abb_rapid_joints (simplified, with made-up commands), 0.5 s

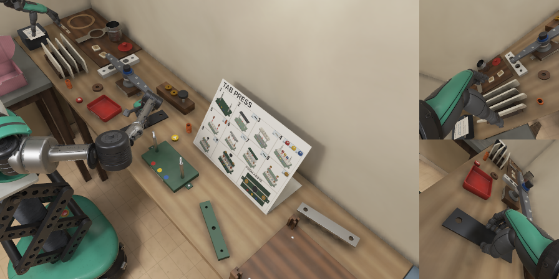R joints 100 46 -108 87 124 -49 -57, 528 -126 21, 0 0 -100, 15 99 0, 38, tips 15 21 124, 21 72 125, 4 75 125, -12 73 121, -27 72 109. L joints 118 94 -84 116 86 -80 22, 439 407 259, 1 0 -100, -100 0 -1, 96, tips 15 12 123, 21 -106 124, 4 -106 125, -13 -107 122, -28 -104 102. Torso joints 248. Base. Camera 56 -1031 1064, 44 47 -77, 73 -69 0
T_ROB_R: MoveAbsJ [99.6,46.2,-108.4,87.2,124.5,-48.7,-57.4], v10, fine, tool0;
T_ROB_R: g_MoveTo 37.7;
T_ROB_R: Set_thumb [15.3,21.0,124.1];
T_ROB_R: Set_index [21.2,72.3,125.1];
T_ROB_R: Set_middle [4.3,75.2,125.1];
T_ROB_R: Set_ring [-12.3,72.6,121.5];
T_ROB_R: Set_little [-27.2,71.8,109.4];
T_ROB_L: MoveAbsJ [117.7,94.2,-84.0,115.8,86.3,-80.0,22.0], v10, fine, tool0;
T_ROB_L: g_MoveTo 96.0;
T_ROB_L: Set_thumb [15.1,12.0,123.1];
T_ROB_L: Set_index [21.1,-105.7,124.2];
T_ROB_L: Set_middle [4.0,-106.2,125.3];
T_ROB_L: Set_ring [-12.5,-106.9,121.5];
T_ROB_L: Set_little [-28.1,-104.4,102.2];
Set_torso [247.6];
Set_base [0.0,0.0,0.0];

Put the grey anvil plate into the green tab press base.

T_ROB_R: MoveAbsJ [105.4,49.5,-110.1,93.7,119.6,-45.8,-43.0], v80, fine, tool0;
T_ROB_R: g_MoveTo 22.5;
T_ROB_R: Set_thumb [16.2,36.1,121.1];
T_ROB_R: Set_index [20.2,65.4,124.1];
T_ROB_R: Set_middle [4.3,70.3,124.0];
T_ROB_R: Set_ring [-12.3,69.3,121.5];
T_ROB_R: Set_little [-27.1,72.2,109.4];
T_ROB_L: MoveAbsJ [117.7,94.4,-83.9,116.0,86.4,-80.1,21.9], v10, fine, tool0;
